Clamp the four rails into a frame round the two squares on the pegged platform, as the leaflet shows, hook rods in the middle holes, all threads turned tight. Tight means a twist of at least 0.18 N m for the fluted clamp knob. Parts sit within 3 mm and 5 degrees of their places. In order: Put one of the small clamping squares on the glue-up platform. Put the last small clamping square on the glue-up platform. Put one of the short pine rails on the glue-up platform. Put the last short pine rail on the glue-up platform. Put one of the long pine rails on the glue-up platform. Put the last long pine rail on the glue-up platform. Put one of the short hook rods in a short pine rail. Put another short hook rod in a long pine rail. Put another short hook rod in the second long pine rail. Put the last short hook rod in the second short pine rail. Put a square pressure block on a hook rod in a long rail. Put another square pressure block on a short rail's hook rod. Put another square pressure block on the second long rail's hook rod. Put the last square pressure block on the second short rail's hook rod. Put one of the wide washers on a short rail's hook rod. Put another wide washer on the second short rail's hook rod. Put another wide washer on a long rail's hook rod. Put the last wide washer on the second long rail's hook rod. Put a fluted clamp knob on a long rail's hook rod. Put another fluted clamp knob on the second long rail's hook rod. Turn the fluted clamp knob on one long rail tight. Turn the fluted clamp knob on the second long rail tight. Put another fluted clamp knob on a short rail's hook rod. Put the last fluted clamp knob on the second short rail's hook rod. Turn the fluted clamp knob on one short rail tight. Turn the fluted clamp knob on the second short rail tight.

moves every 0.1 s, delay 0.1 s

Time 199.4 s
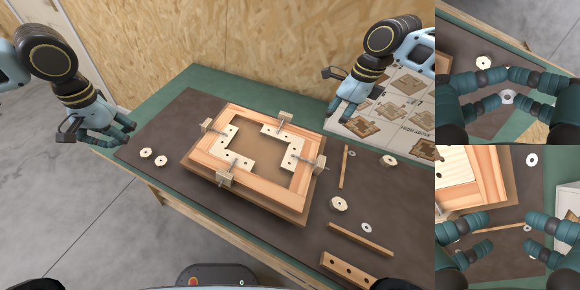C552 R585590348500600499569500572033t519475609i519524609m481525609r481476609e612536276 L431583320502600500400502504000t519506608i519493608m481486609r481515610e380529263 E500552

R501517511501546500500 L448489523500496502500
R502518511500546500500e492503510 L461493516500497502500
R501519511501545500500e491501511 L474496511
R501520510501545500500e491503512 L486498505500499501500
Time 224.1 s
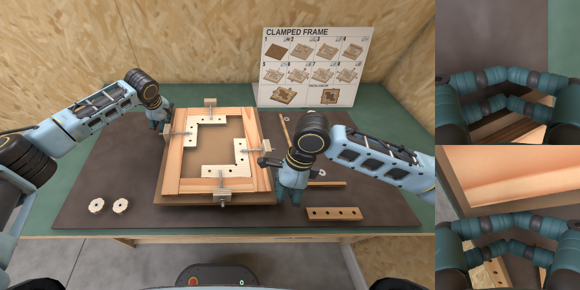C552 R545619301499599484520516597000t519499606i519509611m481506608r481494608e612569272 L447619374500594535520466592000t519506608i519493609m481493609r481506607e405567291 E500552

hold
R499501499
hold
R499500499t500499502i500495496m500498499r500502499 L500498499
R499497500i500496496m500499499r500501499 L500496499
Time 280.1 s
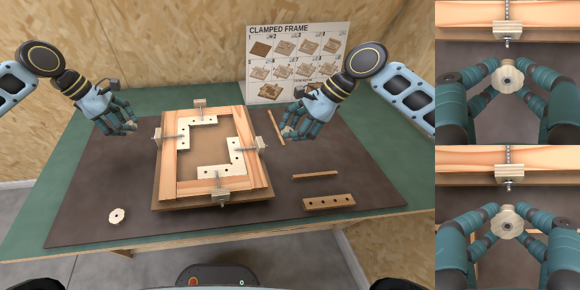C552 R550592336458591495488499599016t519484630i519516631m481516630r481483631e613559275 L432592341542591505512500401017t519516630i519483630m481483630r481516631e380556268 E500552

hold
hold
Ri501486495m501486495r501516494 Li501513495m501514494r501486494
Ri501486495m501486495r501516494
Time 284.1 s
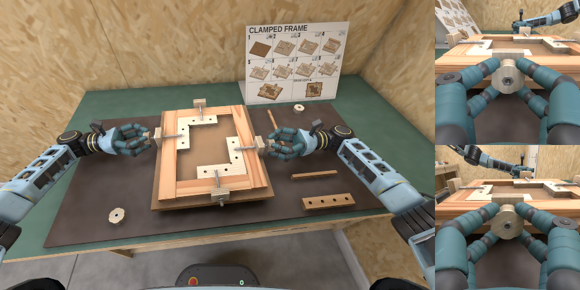C552 R541608336401500487487500599016t519484630i519516630m481516630r481483631e601589269 L440608342599500512512500401017t519517630i519484630m481484630r481517630e390586262 E500552

R494500498 L507499499i501512495m501514494r501485494e505506501
R494499497 L507499499i501512495m501514494r501485494e505506501
R494499497 L506499500i501512495m501514494r501485494e505506501
R495499498 L504500500i501512496m501514495r501485494e505505501
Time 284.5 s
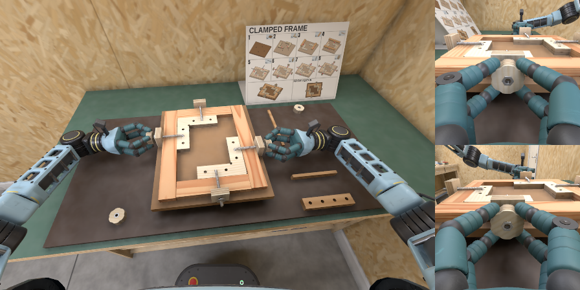C552 R538608336401500487487500599016t519484630i519516630m481516630r481483631e601589269 L443608343599500512512500401017t518517630i519484630m481484630r481517630e392588262 E500552

Li501512496m501514495r501485494
L502499499i501512496m501514495r501485494
Li501513495m501514494r501485494
hold
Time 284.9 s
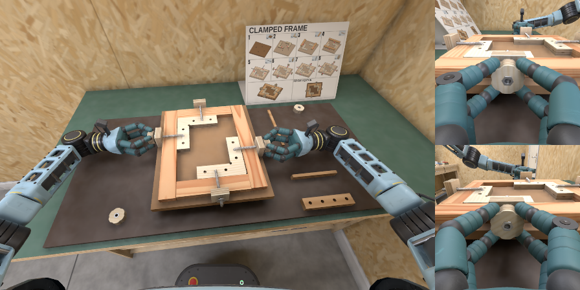C552 R538608336401500487487500599016t519484630i519516630m481516630r481483631e601589269 L443608343599500512512500401017t518517630i519484630m481484630r481517630e393589262 E500552

hold
R499500498477500497500i501487495m501487495r501515494 L501499499524500503500t500493498i501512495m501513494r501486494
R499500498454500494500t500506498i501488495m501488495r501515494e500499502 L501500499548500506500t500494499i501511496m501512496r501487495
R499500498438500492500i501489496m501488496r501514495 L501499499566500507500i501511496m501512496r501487495
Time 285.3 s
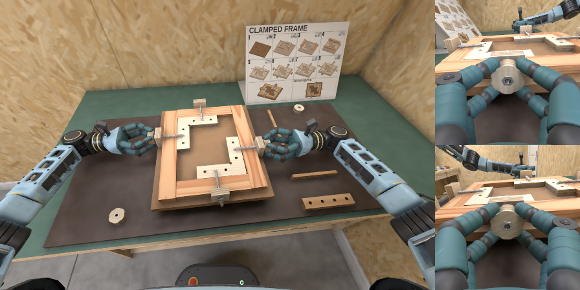C552 R538608336401500487487515598016t519484630i519516630m481516630r481483631e601589269 L443608343599500512512515402017t519517630i519484630m481484630r481517630e393589262 E500552

R499499499433500492500i501489496m501489496r501514495e498501502 L501500499570500508500i501510496m501511496r501487495
R499499499432500492500i501489496m501489496r501513495 L501500499571500508500i501510496m501511496r501488495
R499500499432500492500i501489496m501489496r501513495e498502501 L501499499571500508500i501510496m501511496r501488495e509508501
R499500499433500492500 L501499499571500508500i501510496m501511496r501488495
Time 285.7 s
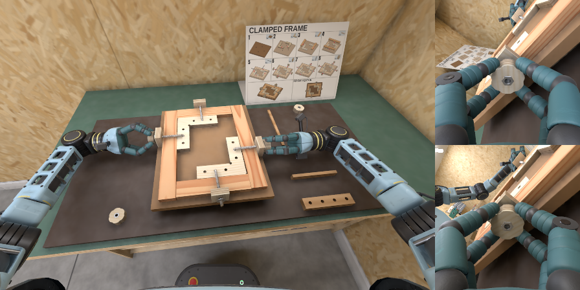C552 R537608336401500487492582557017t519484630i519516630m481516630r481483631e601589269 L443608343599500512506584447017t519517631i519483630m481483630r481517630e396593261 E500552

R499500498433500491500e499501501 L501499499571500508500i501510497m501511496r501488496
R499499498432500491500t499505498i501490496m501489496r501513495 L501499499570500508500i501510497m501511496r501488496
R499499498436500492500e498502501 L500499499566500507500i501510497m501511496r501488496
R499499499455500495500 L501499499546500505500i501510496m501511496r501488495
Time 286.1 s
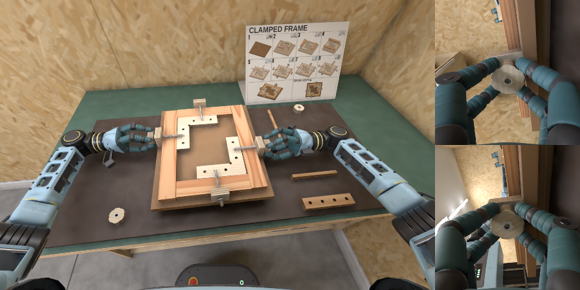C552 R537608336401500487502599488017t519484630i519516630m481517630r481483631e601589269 L443608343599500512497598519017t519517631i519483630m481483630r481517630e399596261 E500552

L501500499524500503500i501510496m501511496r501488496
R499499499493500499500 Li501510496m501511496r501488496
Li501510497m501511496r501488496
Li501510497m501511496r501488496
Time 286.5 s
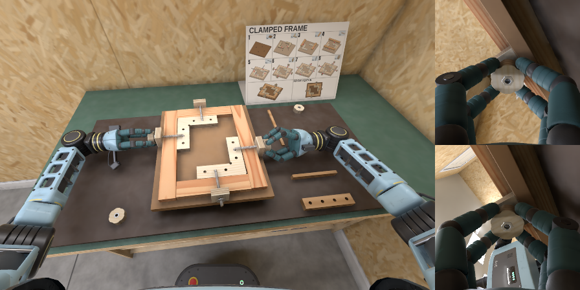C552 R537608336401500487506586450017t519483630i519516630m481517630r481483631e601589269 L443608343599500512493582557017t519517631i519483630m481483630r481517630e401598261 E500552

Rt500504499i501492498m501492498r501510497 L500499499t499496498i501508497m501508497r501491497
R501500499502500500500t500501500i500497499m500497499r500503499 L499499499499500500500t500499499i500503499m500503499r500497499
R502500499506500501500t500499500i500501500m500501500r500499500 L498499499494500499500t500501500i500499500m500499500r500501500
R502499499524500503500t500497500i500503500m500503500r500497500 L498499499475500497500t500503500i500497500m500497500r500503500
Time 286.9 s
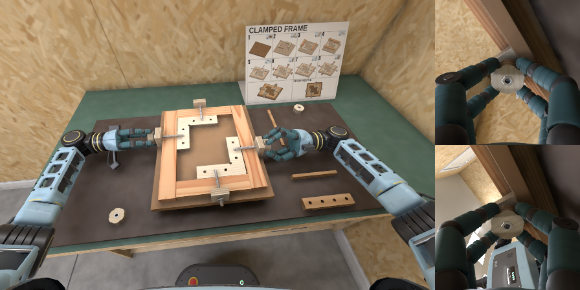C552 R537608336401500487506587451018t519483630i519517631m481517631r481482631e601589269 L443608343599500512493582557019t519518630i519483630m481483630r481518630e401598261 E500552

R502499499544500505500t500495500i500505500m500505500r500495500 L499499499454500495500t500505500i500495500m500495500r500505500e492493502
R501499499558500507500 L500499499438500493500t500507500i500493500m500493500r500506500
R500499499564500508500t500497500 L500499499432500492500i500493500r500506500
R500499499566500508500t500499500 L500499499430500492500i500497501m500497501r500503501e491491502
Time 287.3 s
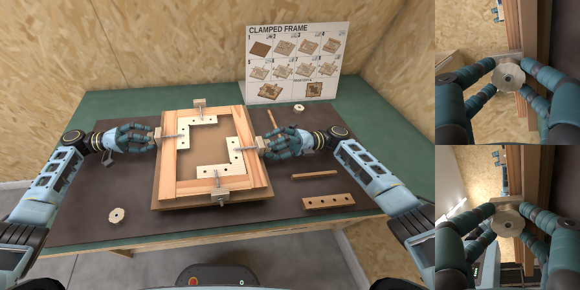C552 R538608336401500487500600501028t519478630i519522631m481522631r481478631e600591268 L443608343599500512499600504030t519524631i519477630m481477630r481523631e399596261 E500552

R500500499566500508500t500499500i500501500m500502500r500499500 L499499499430500492500t500500501
R500500499566500508500i500502500r500499500 L500500499429500492500t500499500
R500500499566500508500t500499500r500499500e492507500 L500500499429500492500
R500499499566500508500r500499500 L500499499430500492500
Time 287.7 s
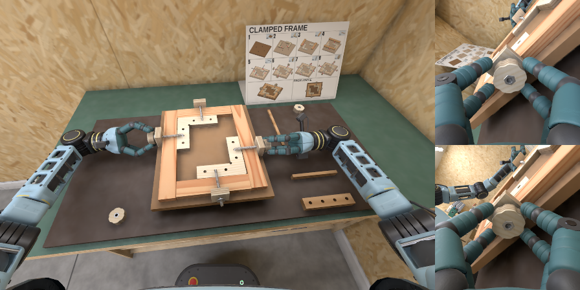C552 R538608336401500487491568573030t519477630i519523631m481524631r481477631e597594267 L443608343599500512509567427033t519525631i519475631m481475631r481525631e396593261 E500552

R500499499566500508500t500499501r500499500 L500499499430500492500
R500500498566500508500 L500499498430500492500
R500500499567500508500 L500500498429500493500
R500499499567499508500e490505502 L500499499430500493500e499498501
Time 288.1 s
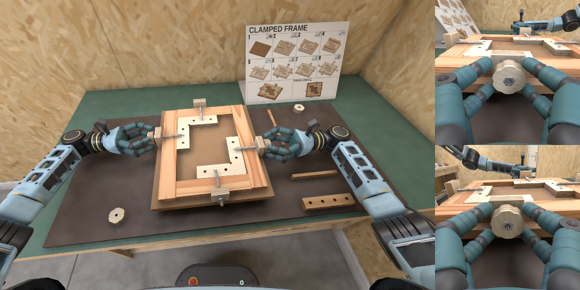C552 R538608336401500488488492599032t519476631i519524631m481524631r481476631e594597267 L443608343599500512511487402033t519524631i519475631m481475631r481525631e393590262 E500552

R500499499566499508500 L500499499430500493500
R500499499566499508500 L500499499430499492500e502501501
R500500499566500508500 L500499499429499492500e502501500
R500499499566500508500 L500500499429500492500
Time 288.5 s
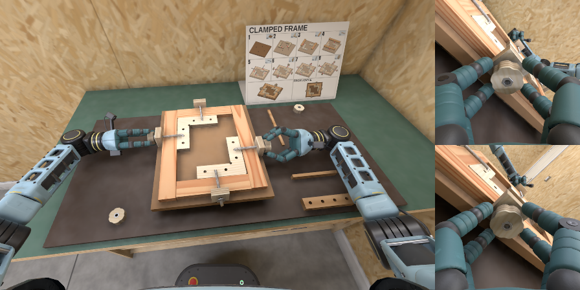C552 R538608336401500487491429569032t519476631i519524631m481524631r481476631e591599267 L443608343599500512508422438033t519524631i519475631m481475631r481525631e393589262 E500552

R500499499566500508500 L501500499429500492500e502502501
R500499499566500509500 L500499499430500492500
R500500499563500508500t500506500i500495500m500494500r500506500 L501499499434500493500t500495501i500506500m500506500r500493500e501502500
R500500499544500505500i500490500m500490500r500510500 L500499499454500495500t500490501m500510500r500489500
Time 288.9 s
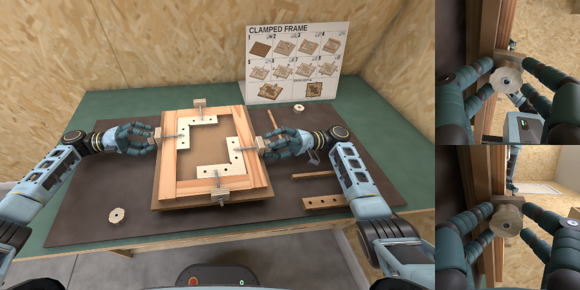C552 R538608336401500487502401486032t519476631i519524631m481524631r481476631e587601267 L443608343599500512496405530033t519524631i519475631m481476631r481525631e393589262 E500552

Rt500506500m500495500r500507500 L500499499476500498500t500493500i500506500m500505500r500494500
Ri500496500m500495500r500502500 Lt500494500i500506500m500505500r500494500
Rt500504499i500497499m500497499r500504499 Lt500497499i500504499m500504499r500496499
Rt500507498i500493497m500492497r500510497 Lt500494498i500509497m500510497r500491497
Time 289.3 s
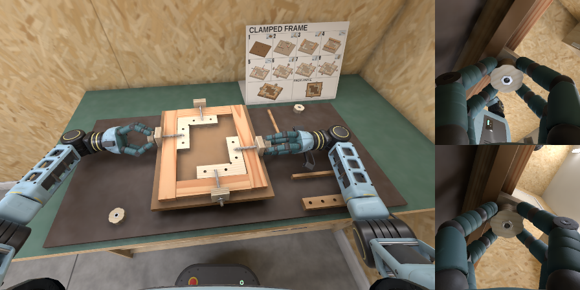C552 R538608336401500487505409458021t519481632i519518632m481518631r481480632e586602267 L443608343599500512493418557020t519517632i519481632m481481632r481517632e393589262 E500552

Rt500507497i500492497m500492497r500510496 Lt499491496i500513494m500514494r500487494
Li500514494m500515494
R500499498497500500500t499505498 L501499498504500500500i500513495
R500499498478500498500m500492497 L500499498524500502500t500492497m500513495
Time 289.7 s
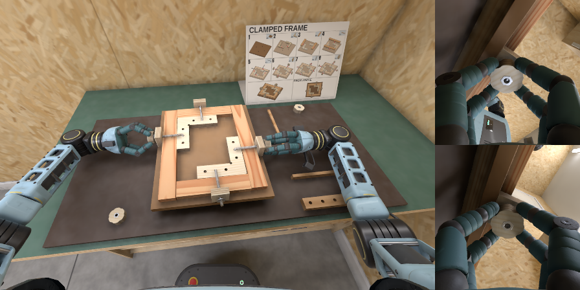C552 R538608336401500487505409458019t519483631i519518631m481517631r481483631e586602267 L443608343599500512494418557017t519516631i519482631m481482631r481516631e393589262 E500552

R500499499456500495500r500507498e508494501 L500499499547500505500
R501500499441500493500i500492497 L500500499564500507500
R501500499436500492500t500506498i500490496m500490496r500509497 L501500499569500508500
R500500498434500492500t500507498i500489496m500489496r500510497 L501500499570500508500
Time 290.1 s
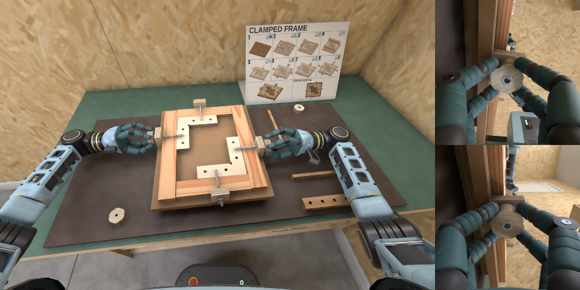C552 R538608336401500487499400510019t519483631i519517631m481517631r481483630e588601266 L443608343599500512500400504017t519516631i519482631m481483631r481516631e394591261 E500552

R500499499434500492500m500489496r500511496 L500499499571500508500
R500499499434500492500 L500499499571500508500
R500499499434500492500 L500499499571500508500
R500499499434500492500e510492503 L500499499571500507500
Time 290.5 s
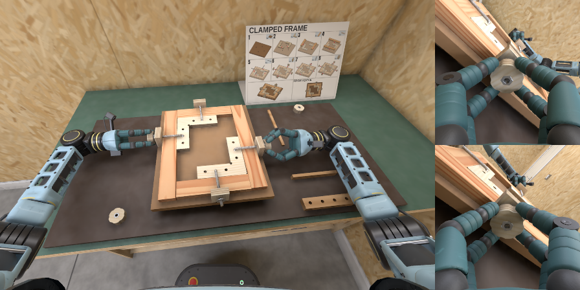C552 R538608336401500487490439579018t519483631i519517631m481517630r481483630e590599266 L443608343599501512509432427017t519516631i519482631m481483631r481516630e398595261 E500552

R500499499434500492500 L501499498571501507500
R501500499434500492500 L500499499570500508500e508505502
R501500499433500492500 L500499499570500508500
R500499498434500492500 L500499499571500508500
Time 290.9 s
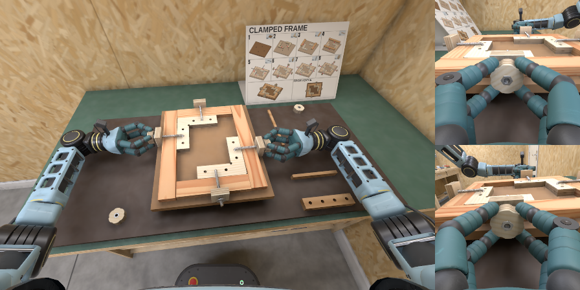C552 R538608336401500487487516598018t519483631i519517631m481517630r481483630e594597267 L443608343599500512512513402017t519516631i519482631m481483631r481516630e402598261 E500552

R500499499434500492500 L500499499571501508500
R500499499434500492500e509491503 L500499499571500508500
R500500499434500491500 L500499499571500508500
R500499499434500491500 L500499498571500508500
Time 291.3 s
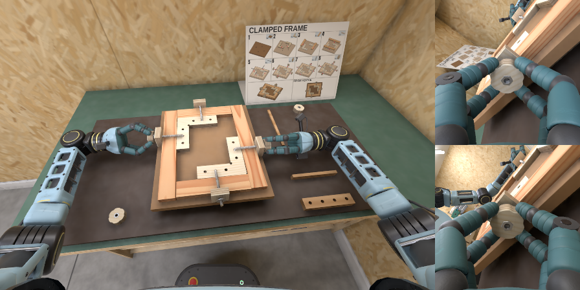C552 R538608336401500487492583555018t519483631i519517631m481517630r481483630e596594268 L443608343599500512506584447017t519516631i519482631m481483630r481516630e405600262 E500552

R500499498434500491500 L500499499570500508500e507502503
R500499498434500492500 L500500499570501508500
R500500499437501492500 L500499499567500508500
R500500499456500494500 L500499499547500506500
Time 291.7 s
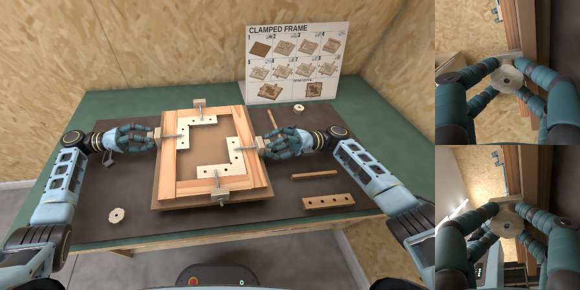C552 R538608336401500487503597477018t519483631i519517631m481517630r481483630e600591268 L443608343599500512497596529017t519516631i519482631m481483630r481516630e408602262 E500552

R500499499478500497500 L500499498524500503500
hold
hold
hold
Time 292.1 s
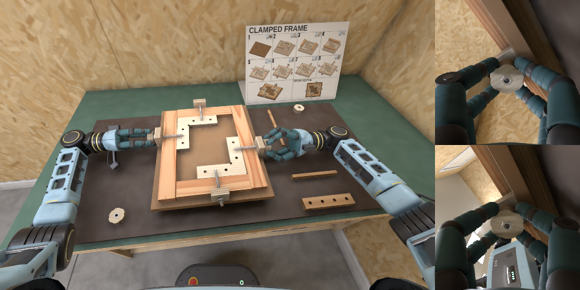C552 R538608336401500487506587450018t519483631i519517631m481517630r481483630e601590269 L443608343599500512493582557017t519516631i519482631m481483630r481516630e409602263 E500552

R500499499501500500500t499505498i500492497m500492497r500508497 L500499499499500500500t499494498i500509497m500509497r500491497
R500499499506500500500t500502499i500497499m500497499r500503499 L500499499494500499500t500498499i500503499m500503499r500497499
R500499499524500503500t500499500i500501500m500501500r500499500 L500499499475500497500t500501500i500499500m500499500r500501500
R500499499544500505500t500497500i500503500m500503500r500497500e496504500 L500500499454500495500t500503500i500497500m500497500r500503500
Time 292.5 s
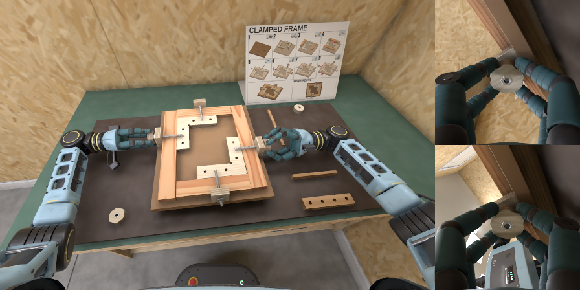C552 R538608336401500487506587452019t519483631i519518631m481517630r481483630e601590269 L443608343599500512493583555018t519516631i519482631m481483631r481516631e409602263 E500552

R500500499558500507500t500495500i500505500m500505500r500495500 L500500499438500494500t500505500i500495500m500495500r500505500
R500499499564500508500t499494500i500505500m500506500r500494500 L500500499432500493500t499508500i500493500m500493500r500507500e490495500
R500500498565500508500i500504500 L500499499430500492500t499507500i500493500m500494500r500508500
R500499498566500508500 L500499499430500492500t499504500i500498500m500497500r500504500
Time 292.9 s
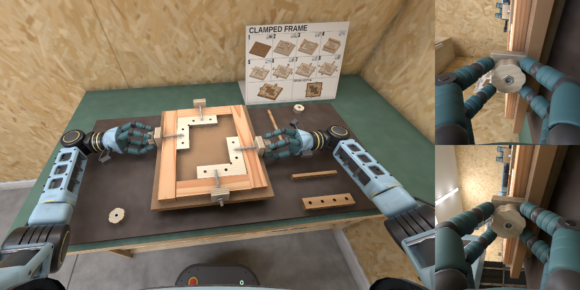C552 R538608336401500487499599511029t519478631i519522631m481522631r481478630e599592268 L443608343599501512500600493028t519522631i519477631m481478631r481521631e407601262 E500552

R500499499566500508500 L500499499430500492500t500501500
R500499499566500508500e491506501 L500499499430500492500t500499500m500501500
R500500499566500508500 L500499499429499492500
R500500499566499508500 L500500498429499492500e489493499
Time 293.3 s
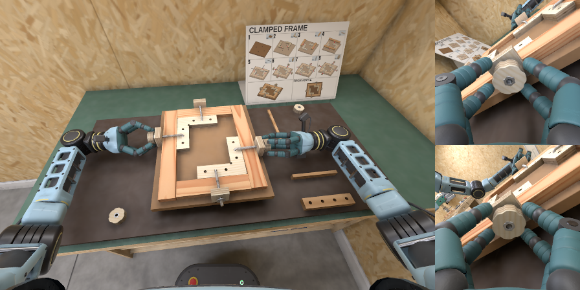C552 R538608336401500487489551585033t518475631i519525631m481524631r481475631e596595267 L443608343599500511510550414034t519525631i519475631m481475631r481525631e404600262 E500552

R500499499566499508500 L500500498430500492500
R500499499566500508500 L500499499430500492500
R499500499566500509500 L500499499430500492500
R500500499567500509500e491505501 L500500499429500492500
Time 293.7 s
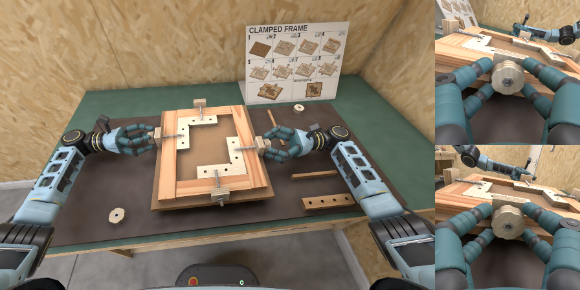C552 R538608336401500487487482598033t518475631i519525631m481524631r481475631e593598267 L443608343599500512511476403033t519525631i519475631m481476631r481525631e401597261 E500552

R500499499567500508500 L500500499429500492500
R500499499566500508500 L500499499430500492500e489490501
R500499499566500508500 L500499499430500493500
R500499499566500508500 L500499498430500493500
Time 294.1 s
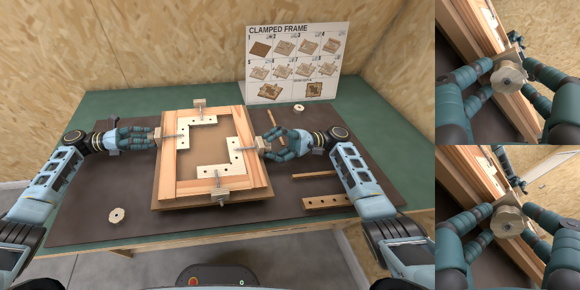C552 R538608336401500487495411545033t518475631i519525631m481524631r481475631e590600266 L443608343599500511504406466033t519525631i519475631m481476631r481525631e398594262 E500552

R500499499566500508500 L500499498429500493500
R500500498563500507500t500505500i500494500m500495500r500505500 L500499499434499493500t500494500i500506500m500505500r500495500
R500500498544500505500t500502500i500498500m500499500r500501500 L500499499454499495500t500498500i500502500m500501500r500499500
Rt500504499i500493498m500494499r500506499 L500500499477500497500t500496499i500507499m500507499r500493499
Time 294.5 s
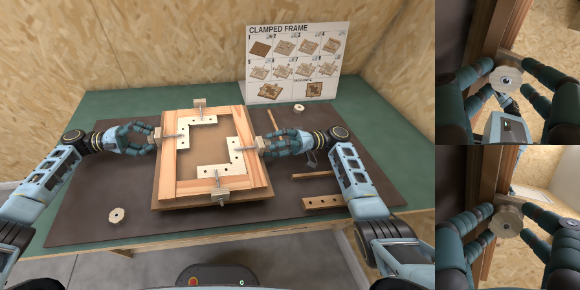C552 R538608336401500487504405469029t518478631i519522631m481523631r481477631e586602267 L443608343599500512495412547029t519522631i519477631m481477631r481523631e394591262 E500552

Rt500504500i500495500m500496500r500504500 Lt500495500i500505500m500504500r500496500
R500499499501500500500 L501499499t500496500
Rt500503501m500497501r500503501 Lt500496501i500504501m500503501r500497501
Rt500499500i500499500m500499500r500501500 Lt500502500i500499500m500499500r500496500
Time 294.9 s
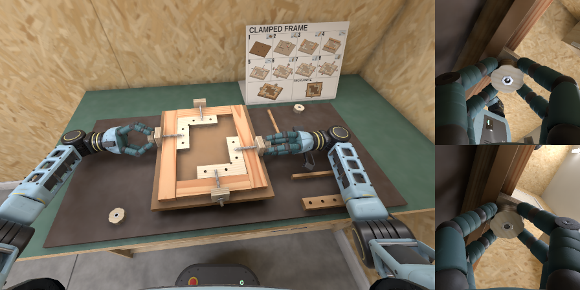C552 R538608336401500487505409458022t518481631i519518631m481519631r481480631e585602266 L443608343599500512493418557021t519518631i519481631m481481631r481519631e394590262 E500552

Rt500503499i500494498m500494498r500506498 Lr500499500
Rt500506497i500489496m500490496r500511496 Lt500496499i500506498m500505499r500496499
Lt500492498i500512497m500511497r500491497
Rt500504499i500493498m500494499r500507498 Lt500491497i500513496m500512496r500490496
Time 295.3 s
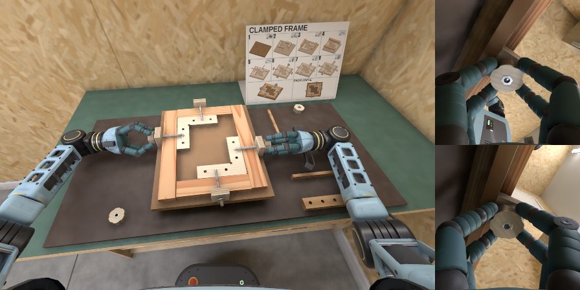C552 R538608336401500487505409458019t519482630i519517630m481517630r481481630e585602266 L443608343599500512493418557020t519518631i519481631m481481631r481518631e394590262 E500552

Rm500495499r500507498 Lt500494498i500510497m500509497r500491497
R501500499497500500500 L500499499504500501500i500509497
R501500499478500497500e505495502 L500499499524500503500
R500499499456500495500 L501499499547500505500
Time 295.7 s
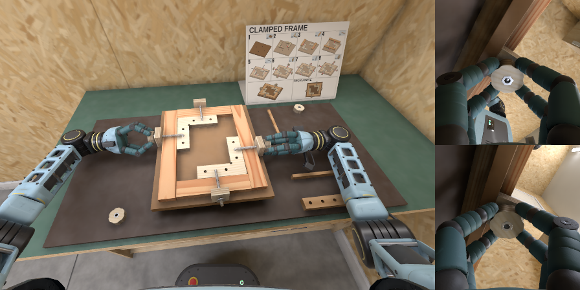C552 R538608336401500487505408461019t519482630i519517630m481517630r481482630e585602266 L443608343599500512494416554017t519516630i519483631m481483631r481517631e394590262 E500552

R500499499441500493500 L501500499563500507500
R500500499436500492500t500505498i500492497m500492497r500509497 L501500499569500508500t500494498i500511496m500510497r500490496
R501500499434500492500t500506498i500490496m500491496r500510496 L500499499570500508500t500493498i500513495m500511496r500489496e507508500
R501499499434500492500m500490496r500511496e511493502 L500499498570500508500m500512496r500488496
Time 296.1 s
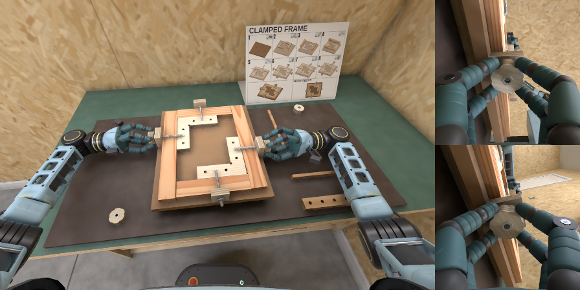C552 R538608336401500487496404529018t519482630i519516630m481517630r481482630e588601266 L443608343599501512503402483017t519516630i519483631m481483631r481517631e397593261 E500552

R501499499434500492500i500490496m500491497 L500499499571500507500
R500499499434500492500 L501499499571500507500
R500500499434500492500 L501499499571500508500r500488495
R501500499434500492500 L501499499570500508500
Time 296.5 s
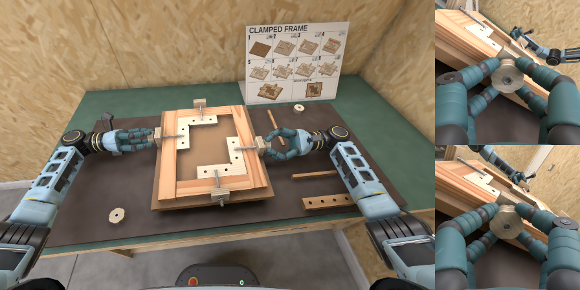C552 R538608336401500487488456589017t519483630i519516630m481517630r481482630e592599267 L443608343599500512510450414017t519516631i519483631m481483631r481517631e399596261 E500552

R501499499434500492500 L501499499571500508500e509506502
R501499499434500492500 L501499499571501508500
R500499499433500492500e510491502 L501499499571500508500
R500500498433500492500 L501499499570500508500
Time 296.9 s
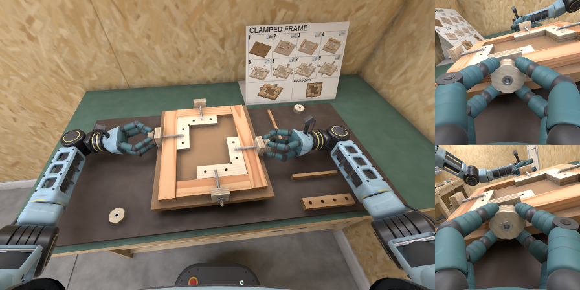C552 R538608336401500487487526596017t519483630i519516630m481517630r481482630e594596267 L443608343599500512512524404017t519516631i519483631m481483631r481517630e403599261 E500552

R501500499434500491500 L501499499570500508500
R501499499434500492500 L500499499571501508500
R500499499434500492500 L500499499571501508500e508502504
R501500499434500492500 L500499499571500508500
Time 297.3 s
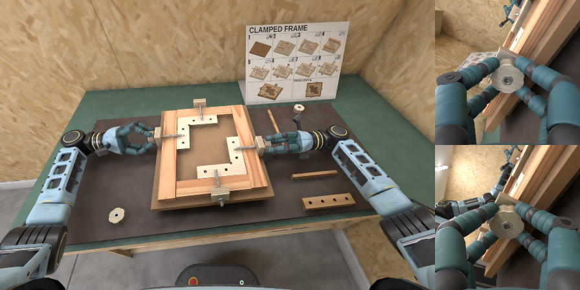C552 R538608336401500487495593537017t519483630i519516630m481517630r481482630e597593268 L443608343599500512504594466017t519516631i519483631m481483631r481517630e406601262 E500552

R501499498434500491500 L501499499571500508500
R500499499438500492500e508489504 L501499499567500508500
R501499499456500494500 L501499499546500505500
L500499499524500503500
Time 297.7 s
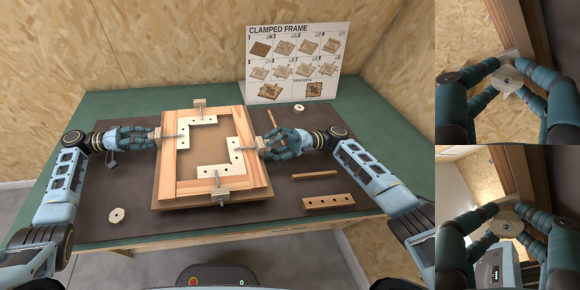C552 R538608336401500487505592461017t519483630i519516630m481517630r481482630e600590269 L443608343599500512494588547017t519516631i519483631m481483631r481517630e409602262 E500552

L500500499
Lt499496499i501509497m501507498r501492498
Li501509497m501507498r501492498
Li501509497m501507498r501492498
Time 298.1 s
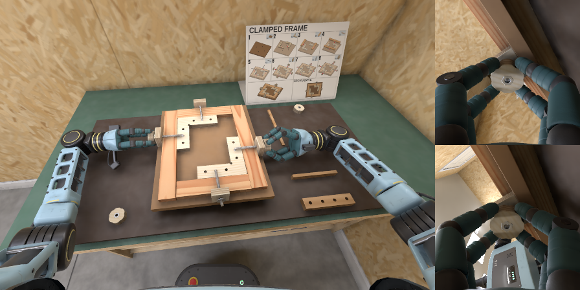C552 R538608336401500487507587450017t519483630i519516630m481517630r481482630e601589269 L443608343599500512493582557017t519516631i519483631m481483631r481517631e410602263 E500552

Rt500503499i500494498m500495498r500506498 L501499499499500500500t500497499i500505499m500504499r500495499
R501500499501500500500t500501500i500499500m500499500r500501500 L501499499498500500500t500499500i500501500m500501500r500499500
R500500498510500501500t500498500i500502500m500502500r500498500 L501499498490500499500t500502500i500498500m500498500r500501500
R500499498530500504500t500496500i500504500m500504500r500496500 L500499498469500496500t500504500i500496500m500496500r500504500
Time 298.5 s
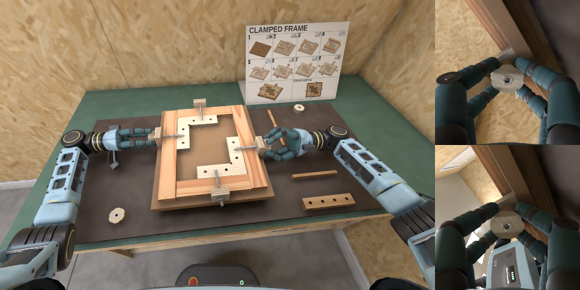C552 R538608336401500487506587451019t519483630i519517631m481518630r481482630e601589269 L443608343599500512493583556019t519517631i519482631m481482631r481518631e410602263 E500552

R500499499549500506500t500496500m500504500r500496500 L500499499449500494500t500507500i500494500m500494500r500506500
R500499499560500507500t500497500 L500499499436500493500t500507500i500493500m500493500r500507500e491494500
R500499499564500508500i500501500r500499500 L500499499431500492500i500496500m500496500r500504500
R500500498566500508500 L500500499430500492500t499502500
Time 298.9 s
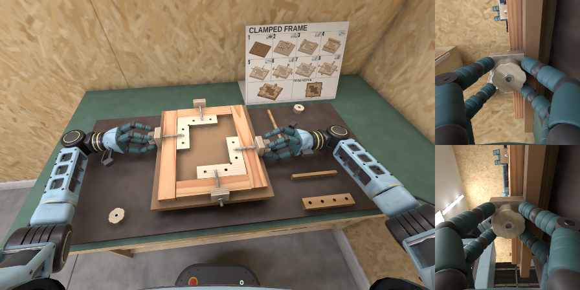C552 R538608336401500487499600507026t519478630i519521631m481521630r481478630e599591268 L443608343599500512500600498032t519524631i519476631m481476631r481524631e408602262 E500552

R500500499566500509500 L500500499429500492500t499500500
R500500499566500509500e492508500 L500499499429500492500
R500499499566500508500t500499500i500502500m500501500r500499500 L500499499429500492500t500499500
R500499499566500508500 L500499499430500492500e489493500
